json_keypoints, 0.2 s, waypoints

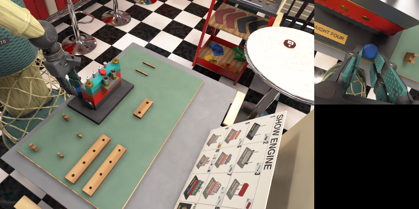R 513 104 70, 24 9 -97, 36 -93 0, 26. Base. Camera 1085 -102 724, -36 48 -80, 71 70 10
{"arm": {"points": [483.3, 93.2, 185.5, 504.4, 125.6, 69.7, 520.7, 82.9, 69.7]}, "base": [0.0, 0.0, 0.000]}

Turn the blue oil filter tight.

{"arm": {"points": [480.4, 114.6, 185.4, 512.2, 123.4, 69.6, 510.9, 103.4, 69.4]}}
